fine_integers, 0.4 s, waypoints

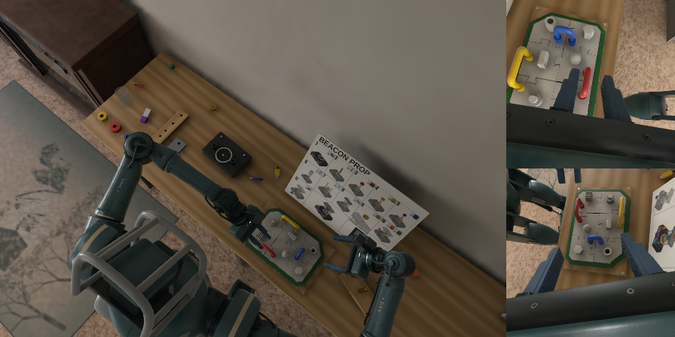R 360 -369 235, -5 70 -71, 100 8 1, 76. L 313 -162 146, -13 -68 -72, -98 21 -2, 30. Base. Camera 87 -254 1324, 34 19 -92, 46 -89 -1
36002,-36917,23464,-16773,-18274,-7004,7616,31273,-16224,14562,15532,-19324,6488,2989,0,0,0

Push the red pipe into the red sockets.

36006,-36908,23456,-16761,-18278,-7010,7616,31595,-14572,16374,15503,-19254,6476,7587,-7,-20,-2
